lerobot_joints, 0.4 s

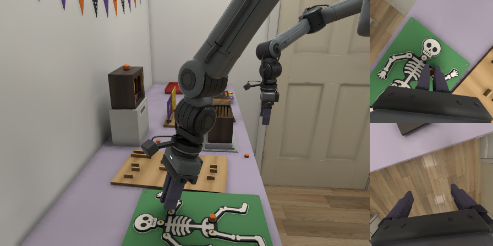R joints 71 4 -108 82 -68 -16 -47, 390 27 23, 0 1 -100, 57 -82 -1, 94. L joints -6 99 -55 91 -23 -9 -21, 236 716 48, 12 28 -95, 92 -39 0, 14. Torso joints 574. Base. Camera -149 1039 441, 66 -65 -37, -70 -71 -1
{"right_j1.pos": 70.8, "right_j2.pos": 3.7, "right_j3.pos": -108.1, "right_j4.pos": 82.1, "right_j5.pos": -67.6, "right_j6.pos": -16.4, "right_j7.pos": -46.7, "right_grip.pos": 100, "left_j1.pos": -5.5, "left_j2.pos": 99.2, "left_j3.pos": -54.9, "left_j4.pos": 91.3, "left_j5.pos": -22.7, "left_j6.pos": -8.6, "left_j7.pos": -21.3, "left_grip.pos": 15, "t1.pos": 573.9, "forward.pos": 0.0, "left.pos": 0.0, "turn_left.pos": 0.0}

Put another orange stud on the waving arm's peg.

{"right_j1.pos": 70.8, "right_j2.pos": 3.7, "right_j3.pos": -108.1, "right_j4.pos": 82.1, "right_j5.pos": -67.6, "right_j6.pos": -16.4, "right_j7.pos": -46.7, "right_grip.pos": 100, "left_j1.pos": -5.5, "left_j2.pos": 98.5, "left_j3.pos": -54.6, "left_j4.pos": 90.8, "left_j5.pos": -23.1, "left_j6.pos": -9.1, "left_j7.pos": -21.7, "left_grip.pos": 0, "t1.pos": 573.9, "forward.pos": 0.0, "left.pos": 0.0, "turn_left.pos": 0.0}
